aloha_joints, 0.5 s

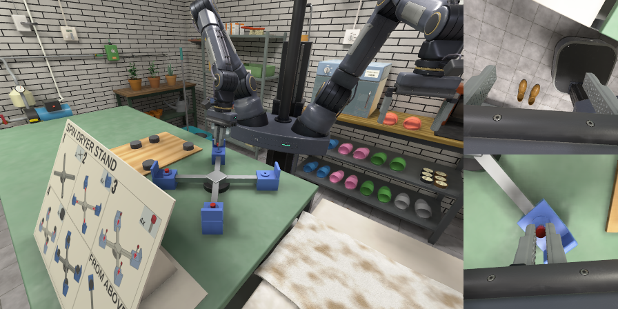R joints 5 23 21 126 -54 41 68, 386 -168 906, 18 -4 -98, -20 -98 1, 12. L joints 1 1 -16 99 -20 75 -13, 360 384 1068, 0 0 -100, 0 -100 0, 110. Torso joints 504. Base. Camera 1032 157 1250, -81 -34 -48, -39 92 2
[0.009, 0.018, -0.287, 1.727, -0.342, 1.307, -0.220, 1.00, 0.094, 0.401, 0.366, 2.196, -0.949, 0.717, 1.188, 0.11, 0.504, 0.000, 0.000, 0.000]

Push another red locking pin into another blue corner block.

[0.008, 0.017, -0.286, 1.725, -0.342, 1.311, -0.220, 1.00, 0.080, 0.455, 0.322, 2.206, -1.018, 0.668, 1.248, 0.00, 0.503, 0.000, 0.000, 0.000]
